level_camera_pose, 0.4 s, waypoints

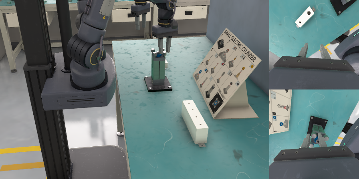R 132 489 1273, 0 100 0, -90 0 -43, 28. L 27 457 1556, 0 100 0, -62 0 -78, 43. Base. Camera 680, -1 48 88, 100 1 0
R533622568500600500410500457028 L507614639500600500438500422043 B500500500

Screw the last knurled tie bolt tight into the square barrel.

R533622568500600500473500404028
